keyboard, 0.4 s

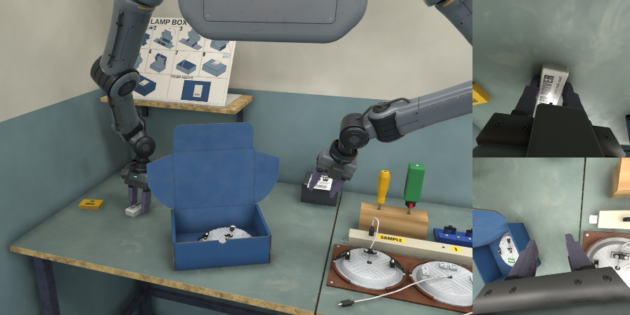R 242 505 1083, -24 90 35, 95 29 -10, 50. L -316 670 1279, -9 99 -14, 85 0 -52, 45. Base. Camera 687, 0 36 93, 100 -1 0

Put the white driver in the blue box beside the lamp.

L> x11
